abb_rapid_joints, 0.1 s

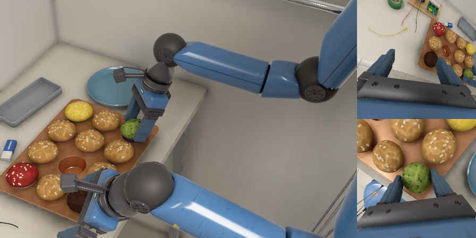R joints -5 12 85 13 -79 142, 570 -128 54, 27 24 -93, 67 -75 0, 65. L joints 4 -7 117 10 -68 -172, 534 212 155, 68 -12 -73, 11 -96 26, 94. Torso joints 706. Camera 196 699 917, 23 -70 -68, -94 -35 5
T_ROB_R: MoveAbsJ [-4.6,11.8,84.8,12.8,-79.5,142.4], vmax, fine, tool0;
T_ROB_R: g_MoveTo 65.0;
T_ROB_L: MoveAbsJ [4.2,-6.9,116.7,10.4,-67.7,-172.4], vmax, fine, tool0;
T_ROB_L: g_MoveTo 94.0;
Set_torso [705.5];

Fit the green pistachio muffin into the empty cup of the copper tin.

T_ROB_R: MoveAbsJ [-4.8,12.1,89.5,12.5,-84.3,143.6], vmax, fine, tool0;
T_ROB_R: g_MoveTo 62.5;
